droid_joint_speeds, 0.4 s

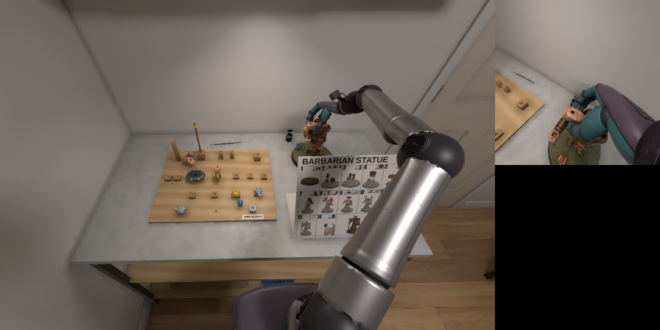R joints 40 62 41 51 5 53 -32, 729 -134 198, -6 41 -91, 98 21 2, 28, tips 15 23 124, 23 68 125, 6 65 126, -10 43 56, -22 41 51. Torso joints 716. Base. Camera 22 150 760, 66 -2 -75, -3 -100 0

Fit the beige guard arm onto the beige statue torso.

[0.00, 0.00, 0.00, 0.01, 0.00, -0.01, 0.00, 0.62, 0.000, 0.001, 0.000, 0.001, 0.003, 0.000, 0.000, 0.007, -0.003, 0.000, -0.004, 0.014, 0.001, -0.006, 0.010, 0.000, 0.000, 0.000, 0.000]
